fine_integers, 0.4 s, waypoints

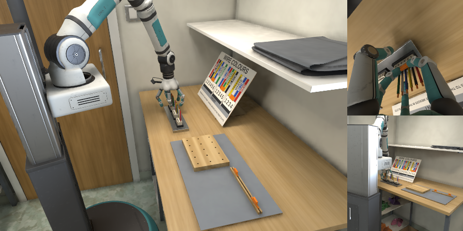R 525 182 58, 6 0 -100, 97 -25 5, 94, tips 0 -54 147, 17 -5 145, 33 45 147, -32 45 146, -17 -4 145. Base. Camera 23 -912 630, 37 80 -48, 90 -44 -4
52457,18215,5764,24539,19044,694,9387,0,-5364,14691,1742,-494,14521,3264,4515,14677,-3246,4496,14636,-1656,-444,14492,0,0,0

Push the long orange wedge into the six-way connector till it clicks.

52572,18202,5861,24526,19029,651,9351,0,-5347,14690,1433,-513,14531,3213,4506,14654,-3250,4516,14656,-1118,-534,14468,15,3,0
